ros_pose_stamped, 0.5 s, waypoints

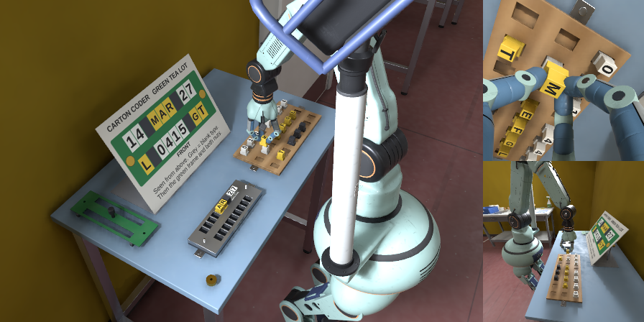R 349 -18 89, 0 -1 -100, 98 20 0, 10, tips 0 -26 147, 6 4 146, -6 4 146. Base. Camera -329 809 1049, 48 -52 -71, -74 -68 0
pose: {position: {x: 0.3490, y: -0.0182, z: 0.0891}, orientation: {x: 0.631, y: 0.776, z: -0.002, w: 0.003}}
gripper: {position: 0.0105}
thumb: {thumb_x: 0.0000, thumb_y: -0.0256, thumb_z: 0.1467}
index: {index_x: 0.0063, index_y: 0.0035, index_z: 0.1455}
middle: {middle_x: -0.0059, middle_y: 0.0036, middle_z: 0.1461}
base: {forward: 0.0000, left: 0.0000, turn_left: 0.000}

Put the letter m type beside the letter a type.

pose: {position: {x: 0.3082, y: 0.1637, z: 0.0887}, orientation: {x: 0.631, y: 0.776, z: 0.000, w: 0.002}}
gripper: {position: 0.0000}
thumb: {thumb_x: 0.0000, thumb_y: -0.0145, thumb_z: 0.1423}
index: {index_x: -0.0030, index_y: -0.0037, index_z: 0.1390}
middle: {middle_x: 0.0030, middle_y: -0.0037, middle_z: 0.1401}
